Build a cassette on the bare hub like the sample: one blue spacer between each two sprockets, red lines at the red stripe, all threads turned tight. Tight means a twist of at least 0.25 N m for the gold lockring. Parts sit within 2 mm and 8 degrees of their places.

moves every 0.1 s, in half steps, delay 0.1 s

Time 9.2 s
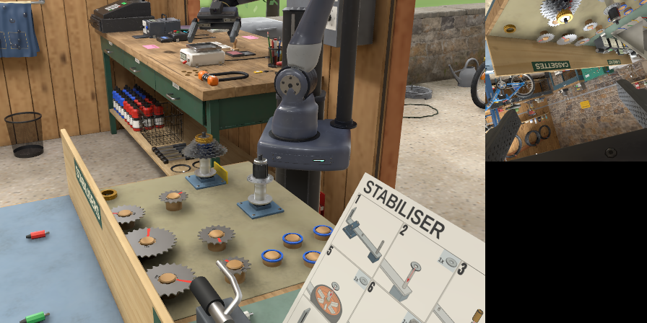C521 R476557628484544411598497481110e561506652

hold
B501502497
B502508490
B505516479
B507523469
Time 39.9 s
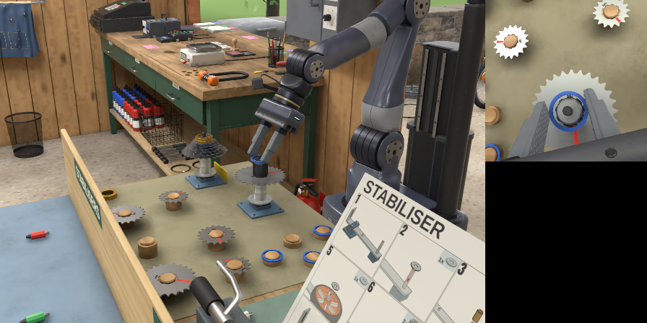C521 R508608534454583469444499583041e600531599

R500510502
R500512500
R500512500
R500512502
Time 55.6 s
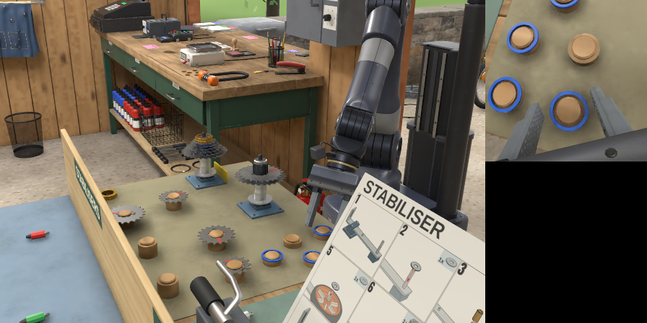C521 R543636501469584455417500556055e586531585

R498500502500500500468
hold
hold
R500498500
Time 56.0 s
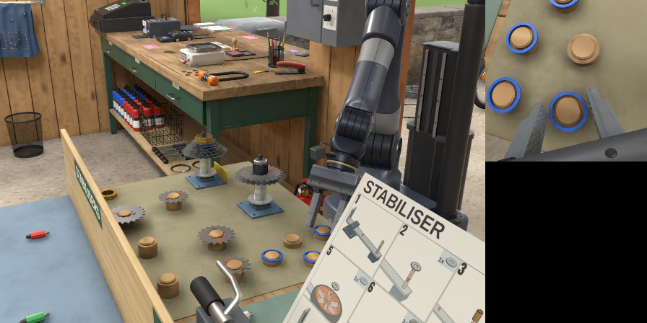C521 R542636501469584455417500556043e586531585

hold
hold
R500492502
R500478502
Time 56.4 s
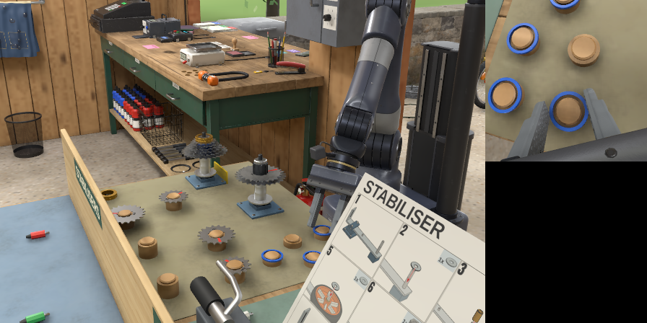C521 R543636501469584455417500556041e586531585

R497458504
R495440507
R486424516
R472412526
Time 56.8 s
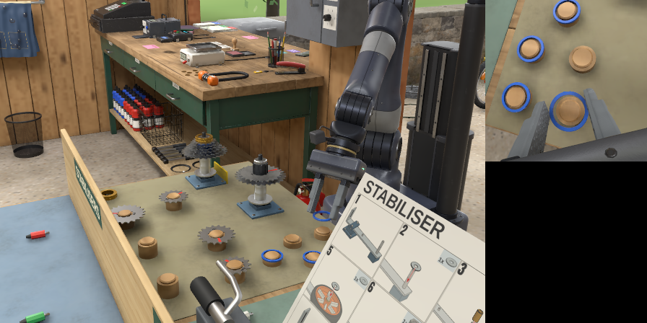C521 R542626502469584455417500556041e589530591

R458416539
R444426553
R435444562
R428460569
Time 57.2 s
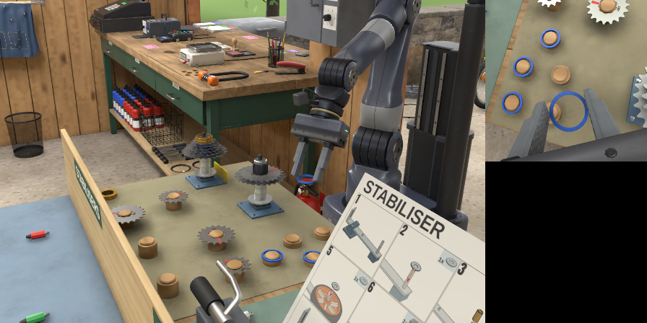C521 R532609512470584455417501556041e596531601

R426472570
R423474574
R430484567
R440500556
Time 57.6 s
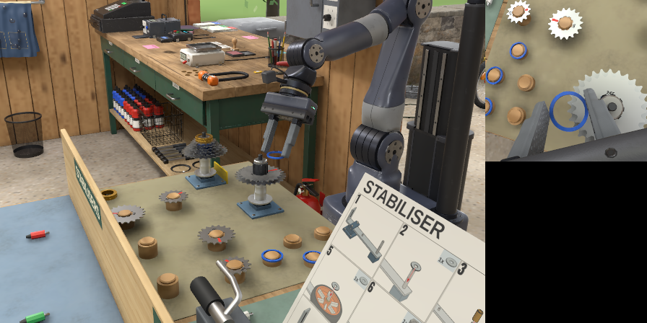C521 R516602527469584455417500556041e601532600

R458516539
R481526518
R497524504
hold
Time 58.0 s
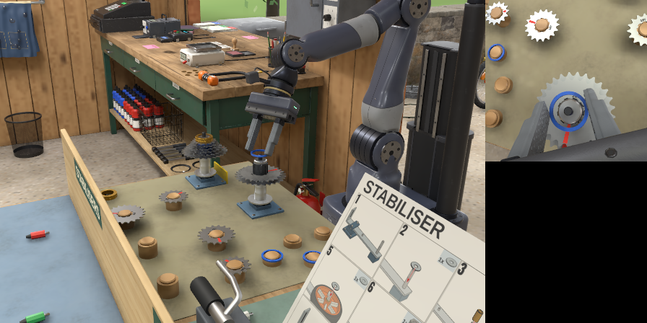C521 R509605534469584455417500556041e599531596

R500502500
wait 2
R500502502
R500508502
R500512500
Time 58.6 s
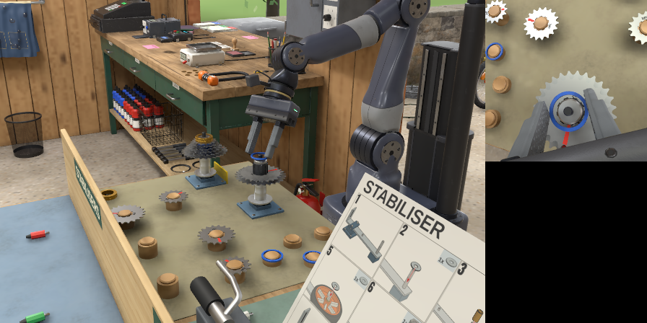C521 R509607533469584455418500557041e599531596

R500510500
R500510502
R500512502
R500512502
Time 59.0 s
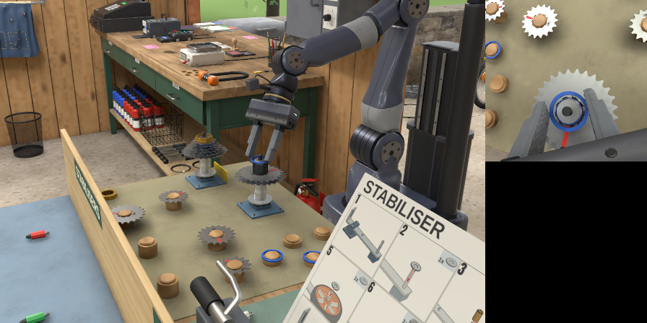C521 R509609533469584455418500557041e598531595

R500510500
R500510500
R500512502
R500512502
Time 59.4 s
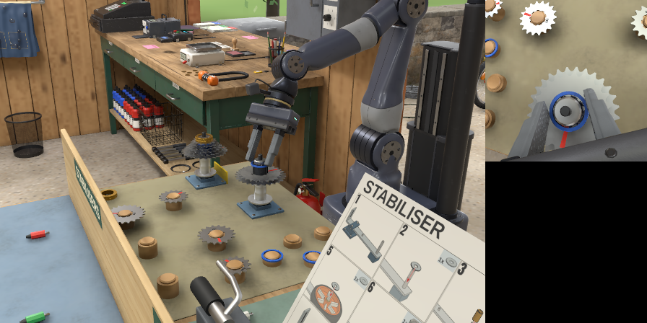C521 R509611533469584455418500557041e597531595

R500510502
R500510500
R500512500
R500512502
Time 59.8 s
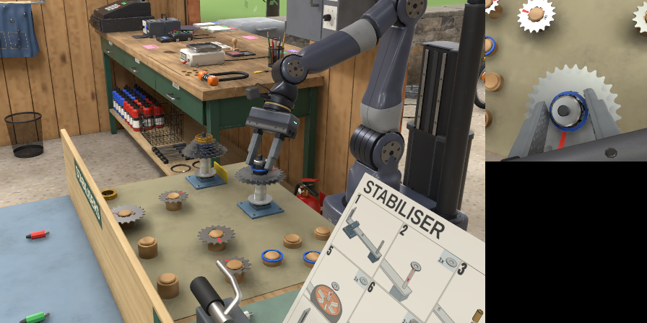C521 R509614533469584455418500557041e596531594

R500510502
R500506502
hold
hold
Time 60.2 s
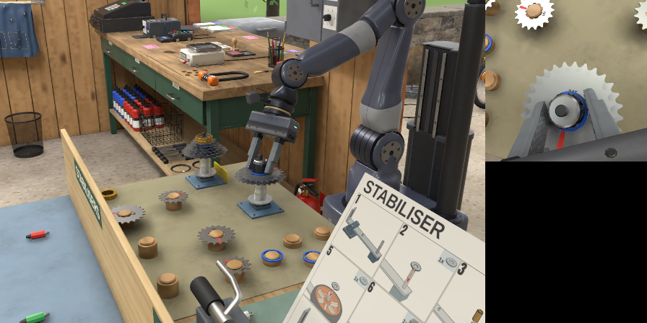C521 R509616533469584455418500557041e595531594

R500500500500500500510
R500500500500500500508
hold
hold
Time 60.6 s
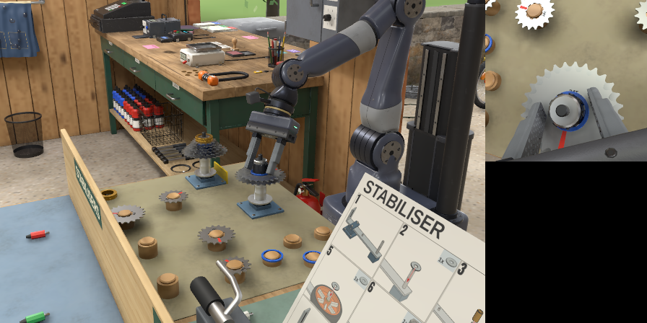C521 R509616533469584455418500557049e595531594

R498494502500500500540
R498478502500500500540
R494460499500500500540
R484444496498496500540
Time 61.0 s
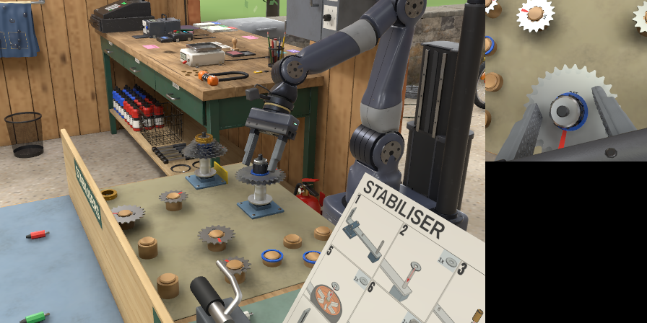C521 R509613533469584455418500557064e596531594

R463450491498492500534
R432472484498488500500
R408498479498486502500
R400512476498484502500
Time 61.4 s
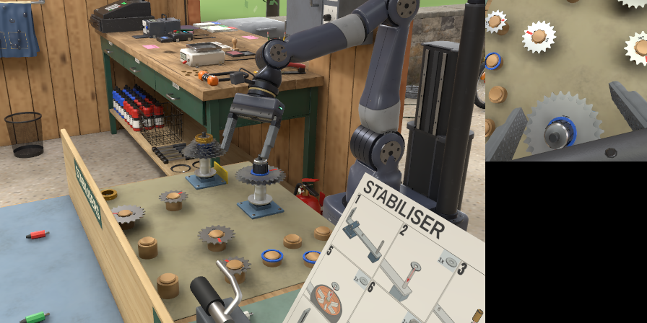C521 R498605531472583452414500551100e591530592

R404518477498484502500
R400522476498484502500
R402522476496484501500
R404520478496484501500
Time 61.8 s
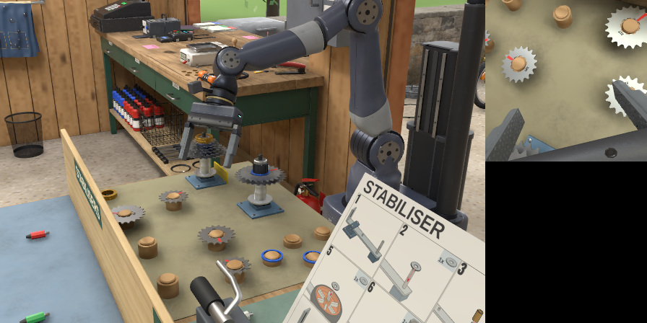C521 R476609525478583448408500540102e568533583

R404520478498484502500
R402524476498484502500
R407526475496484501500
R409530475496486501500
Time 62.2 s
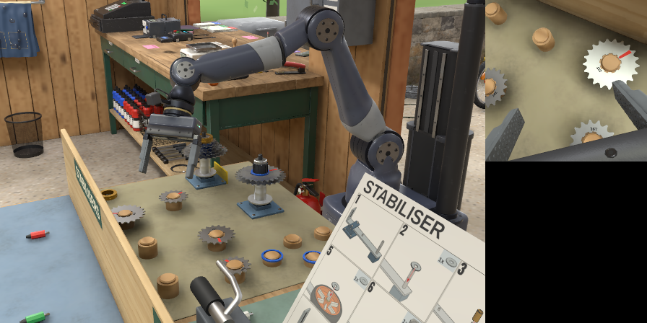C521 R455614520484582444404501528102e545542577

R416536478498488502500
R434538481498490502500
R454536483498492502500
R473532488498496502500
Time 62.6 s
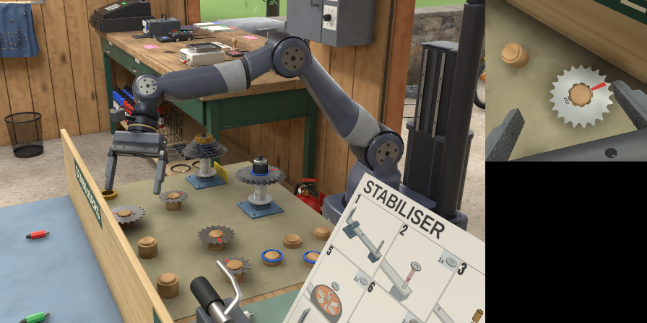C521 R439622515490581442402501519102e526557573

R489522494
hold
hold
hold
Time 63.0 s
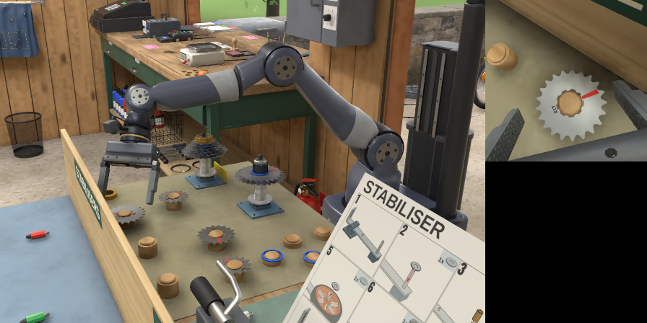C521 R436627514490580441402500518102e522562572

hold
hold
hold
R504498503
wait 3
R500508498
R499518494
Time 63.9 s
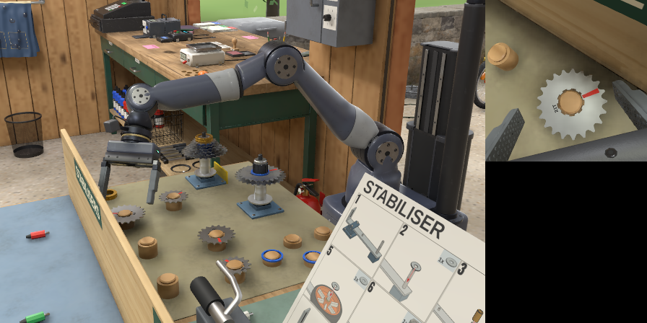C521 R436627514490580441402500518102e522562572

R497522492
R497520492
R499516494
R501512496
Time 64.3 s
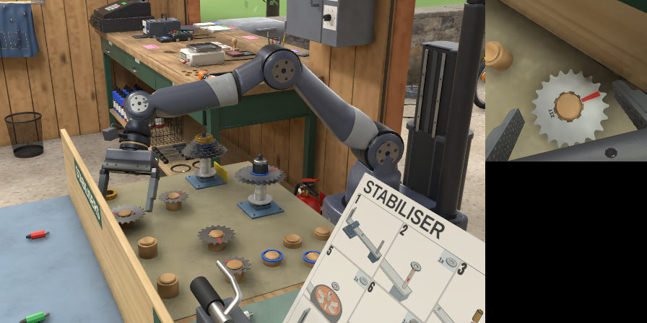C521 R436631512490580441402500518102e521564571

hold
hold
R502498500500500500468
hold
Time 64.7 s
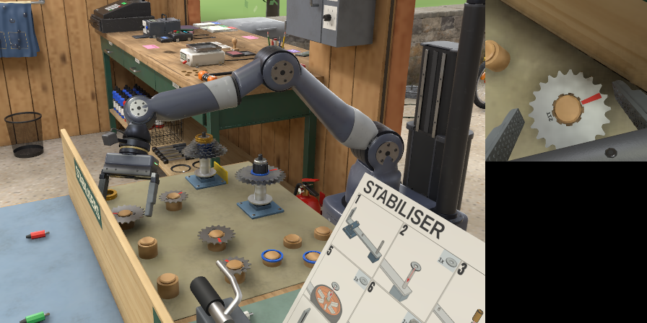C521 R435633512490580441402500518102e520565570

hold
hold
hold
hold
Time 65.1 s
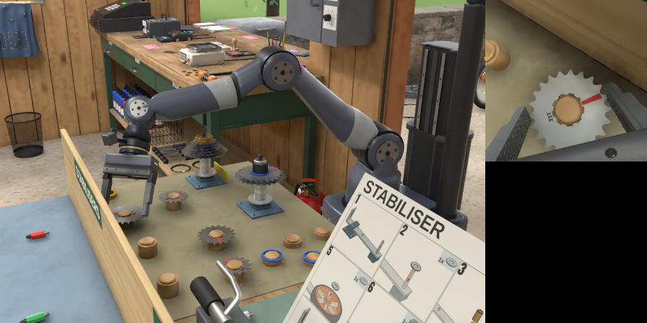C521 R435633512490580441402500518085e520565570

R500496502
R502486502
R502472502500504502500
R504462503500514502500
R508456503500524500500
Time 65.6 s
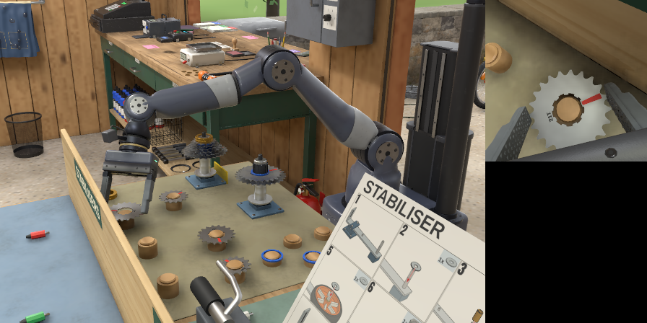C521 R435630512489580441402500519085e521564570

R514454504500530500500
R518450504500536500500
R521454507500538500500
R525458510500538500500
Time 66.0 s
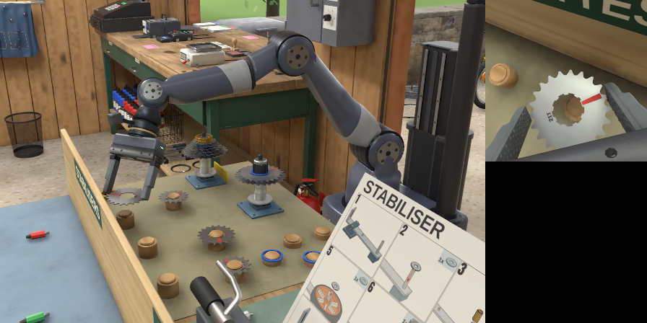C521 R438621512476580445408500540085e530555571

R531464512502538500500
R533468513502538500500
R537472513500538500500
R539476513500538500500
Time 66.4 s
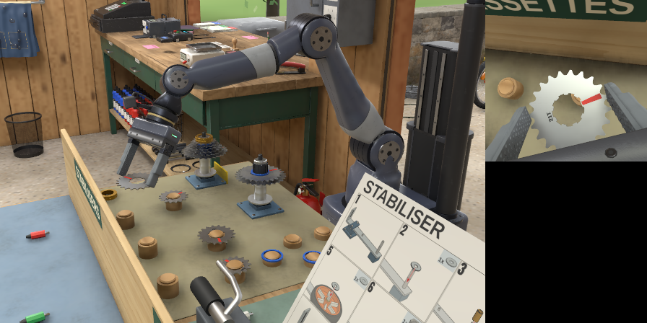C521 R443613514461580454423500564085e542545572

R539480513500538500500
R538484515500538500500
R538486515500538500500
R539488513500538500500
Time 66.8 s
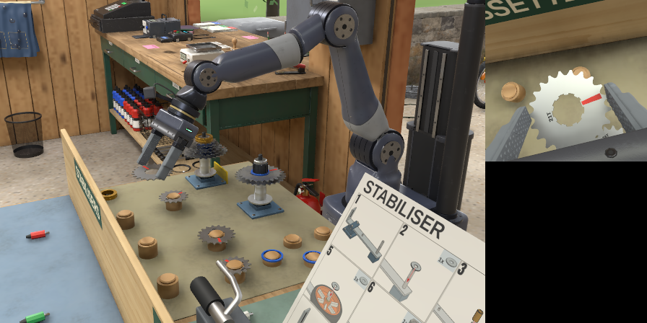C521 R451609517450580467445500583085e554539573

R539490513500538498500
R538492515500538498500
R538494515500538500500
R539494513500538500500
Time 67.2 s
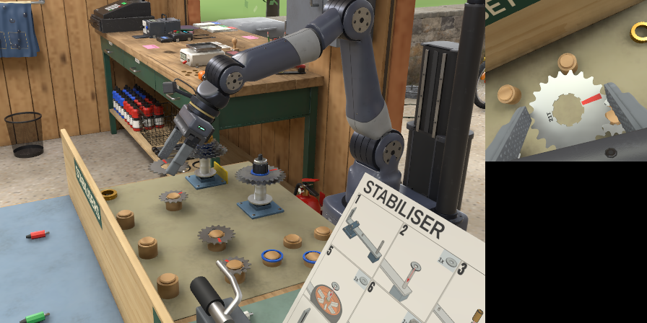C521 R460607520443580482470500595085e562536574

R539494513500540500500
R538494515500538500500
R538494515500538500500
R538494515500538500500
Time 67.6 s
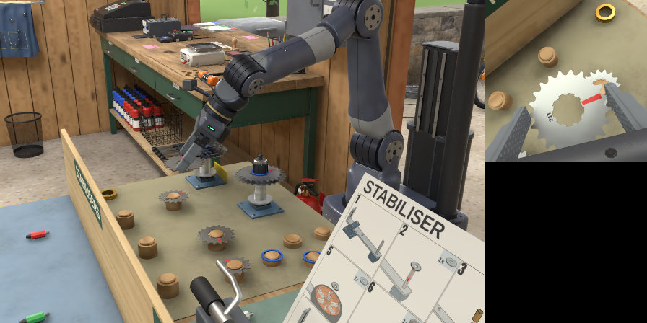C521 R468606523440580499498500600085e567535574

R539494513500538500500
R539494513500538500500
R538492515500540500500
R538494515500538500500
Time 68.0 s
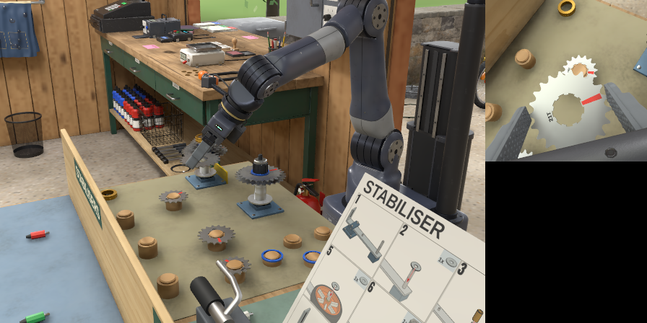C521 R476605525442580516527500596085e569534572

R539494513500538500500
R539494513500538500500
R540494516500538500500
R542494516500538500500
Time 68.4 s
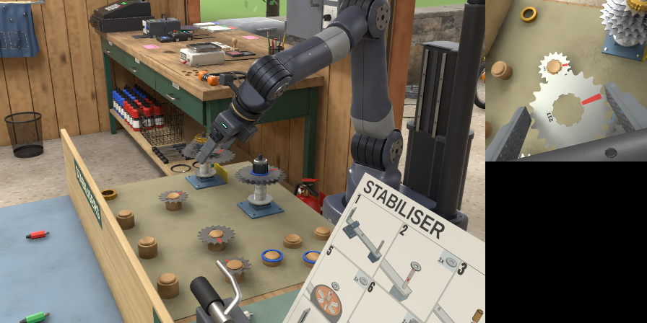C521 R485604528449580532553500585085e570535570

R544492516500538500500
R544492516500538500500
R544492516500538498500
R546494517500538498500
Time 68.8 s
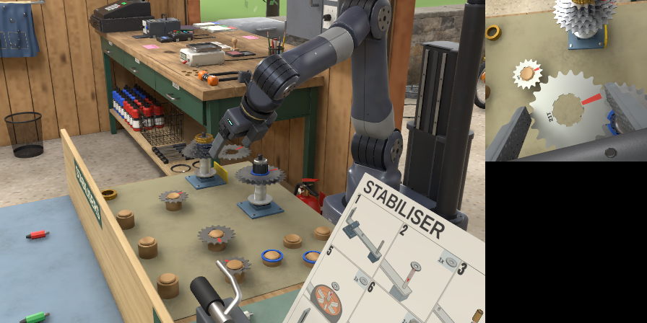C521 R493603531459580543573501569085e570535569

R546494519500538500500
R548494519500536500500
R546504517500528500500
R540516516500520500500
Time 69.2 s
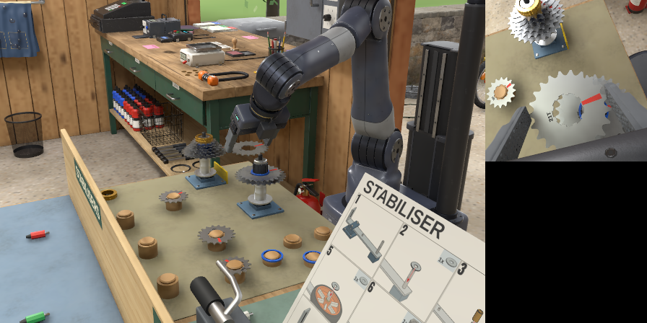C521 R504601535475580554591500542085e570535568

R525524510
R509526505
R500518502
hold
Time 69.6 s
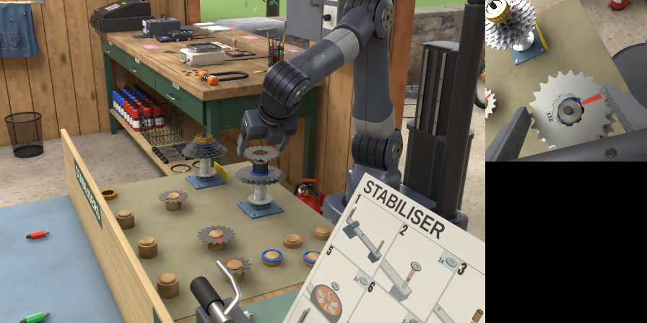C521 R510606537479580556594500534085e571535568

R500500502500502500500
hold
hold
hold
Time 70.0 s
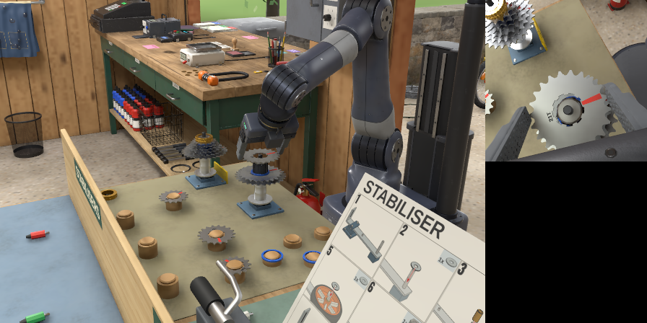C521 R510607537480580556594500533085e571535568

hold
hold
R500500502
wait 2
R500498502
hold
R500502502
R502506502498498502500
R502510500
R502510500
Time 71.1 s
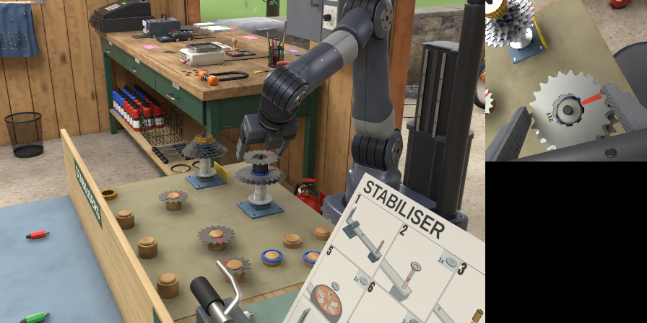C521 R510608537479581555594501534085e571535568

R500510500500500502500
R500510502
R502510502
R502510502
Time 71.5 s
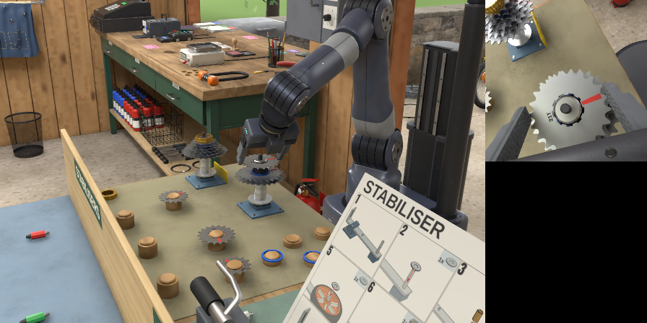C521 R510611537478580555594502534085e571535568

R500510502
R500510502
R500510502
R500510502
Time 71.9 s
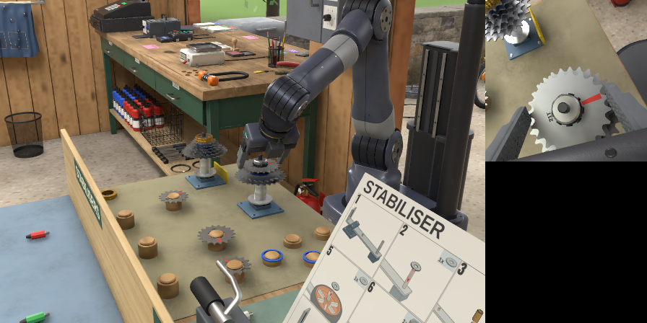C521 R510613537478580555594502534085e571535567

R500512502
R502512502
R502510502
hold
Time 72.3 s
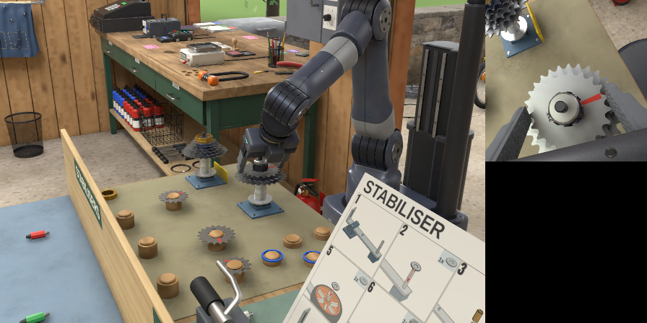C521 R510616537478581555594502534085e570536566

hold
hold
R500500502500500498510
R500500502500500500508
R500500502500500500500
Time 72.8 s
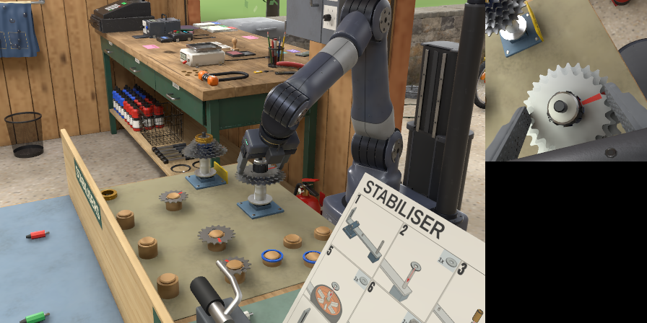C521 R510616537478581555594502534085e570536566

hold
R500490502
R500472502
R502458500500494500500
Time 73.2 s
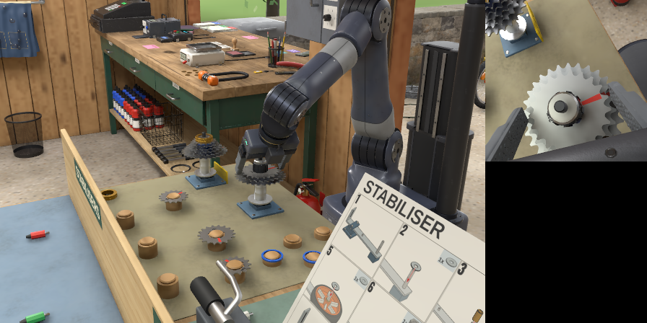C521 R510616537478581555594502534093e570536566

R503450494500484500500
R503456480500474500462
R505474464500466500500
R507490452498462500500
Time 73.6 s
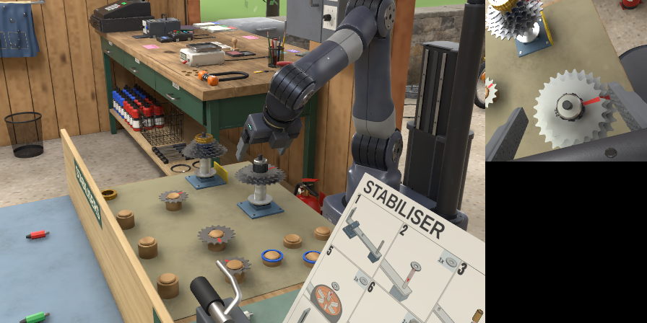C521 R510606535473581553590502544088e573534569

R509502453498462500500
R506510454500462498500
R506514456500460498500
R506514458500460500500
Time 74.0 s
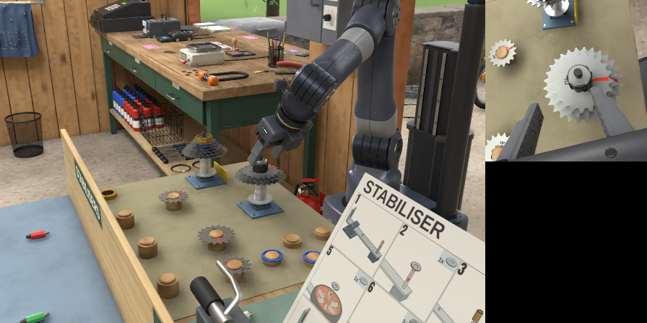C521 R512606524459581542573501568055e576534569

R508512459498462500500
R508514459498462498500
R506514460498462498500
R506512460500462500500
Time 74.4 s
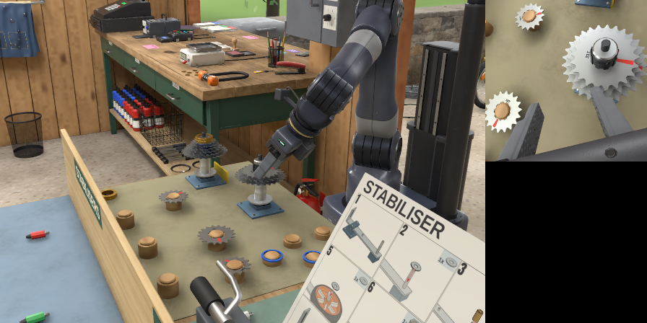C521 R513609514449581529550501586055e578533569

R505512462500462500500
R506512460500462500500
R508514461498460498500
R508514461498460498500
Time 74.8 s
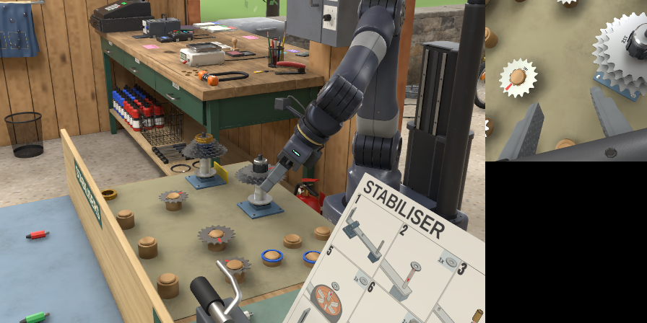C521 R514612505443581514524500597055e579533570

R505514462500462500500
R506516460500462500500
R506518460500462498500
R506518460500462498500
